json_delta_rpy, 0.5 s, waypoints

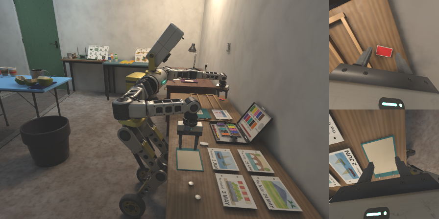R 343 -426 97, 0 0 -100, -98 -19 0, 60. L 538 622 38, 13 28 -95, 91 -41 1, 65. Base. Camera 402 -1204 596, -21 90 -38, 97 24 4

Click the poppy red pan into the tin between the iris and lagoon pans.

{"right": {"position": {"x": 0.1, "y": 0.0, "z": 0.0}, "rotation": {"roll": 0.0, "pitch": 0.0, "yaw": 0.1}}, "left": {"position": {"x": 0.9, "y": -0.1, "z": -17.1}}, "base": {"forward": -0.1, "left": 0.0, "turn_left": 0.0}}
